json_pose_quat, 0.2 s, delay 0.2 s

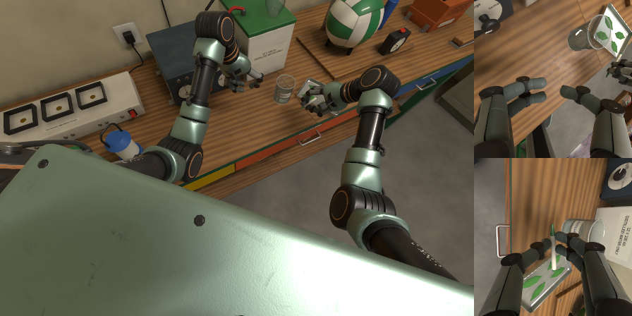R 635 -65 87, 23 54 -81, 45 68 58, 4, tips 0 -11 146, 12 11 147, -12 10 147. L 591 147 139, 23 -31 -92, 11 -93 34, 18, tips 0 18 129, 12 -17 131, -12 -17 131. Camera 112 19 660, 39 13 -91, 32 -95 0
{"right": {"position": [0.635, -0.065, 0.087], "rotation": [0.040, 0.261, 0.915, 0.306], "gripper": 0.004, "thumb": [0.000, -0.011, 0.146], "index": [0.012, 0.011, 0.147], "middle": [-0.012, 0.010, 0.147]}, "left": {"position": [0.591, 0.147, 0.139], "rotation": [0.166, 0.978, 0.072, 0.103], "gripper": 0.018, "thumb": [0.000, 0.018, 0.129], "index": [0.012, -0.017, 0.131], "middle": [-0.012, -0.017, 0.131]}}

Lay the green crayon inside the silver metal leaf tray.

{"right": {"position": [0.678, -0.098, 0.081], "rotation": [0.059, 0.404, 0.872, 0.270], "gripper": 0.000, "thumb": [0.000, -0.006, 0.144], "index": [0.012, 0.007, 0.145], "middle": [-0.012, 0.007, 0.145]}, "left": {"thumb": [0.000, 0.019, 0.129]}}
